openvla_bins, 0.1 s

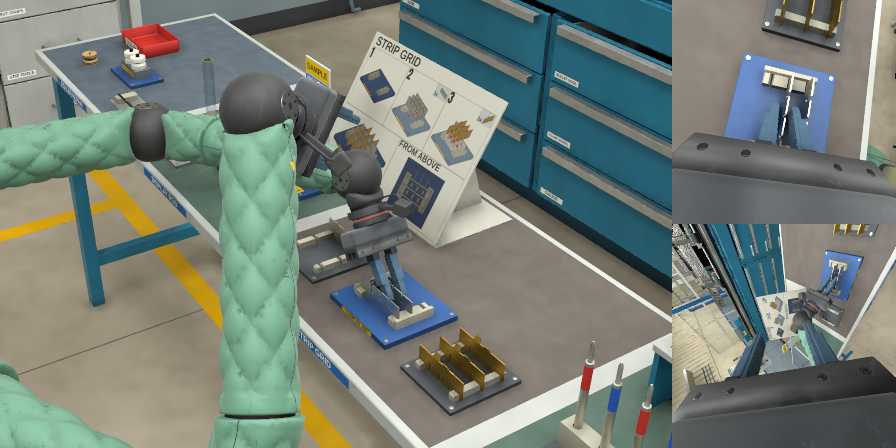R 5 -110 1301, 44 9 89, -41 91 11, 56. L 99 115 1681, 31 95 1, -85 28 -45, 16. Camera 1026, 0 -85 -53

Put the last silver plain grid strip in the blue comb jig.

128 128 128 128 128 128 130 124 116 129 128 128 128 36
